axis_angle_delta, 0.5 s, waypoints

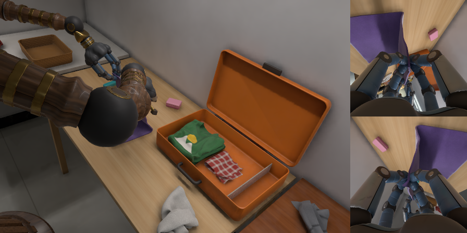R 765 -58 188, 41 48 -77, -71 70 5, 5, tips 0 -14 175, 10 3 174, -1 11 175, -11 -4 174. L 767 169 187, 40 -49 -77, 73 68 -5, 5, tips 0 13 175, 11 -1 174, 1 -12 175, -12 4 174. Base. Camera 242 -866 850, 53 59 -61, 78 -62 8

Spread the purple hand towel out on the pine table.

right position: -4.0 -0.1 -3.1; rotation: -0.19 -0.88 -0.43 5.2; gripper: 0.0; thumb: 0.0 1.4 -0.9; index: -2.1 -0.3 -1.5; middle: 0.1 -2.3 -1.6; ring: 2.1 0.4 -1.5
left position: -3.8 0.2 -3.1; rotation: -0.27 -0.95 0.16 0.2; gripper: 0.1; thumb: 0.0 -1.3 -0.9; index: -2.1 0.1 -1.5; middle: -0.1 2.2 -1.6; ring: 2.1 -0.4 -1.4
base: 0.0 0.0 0.0
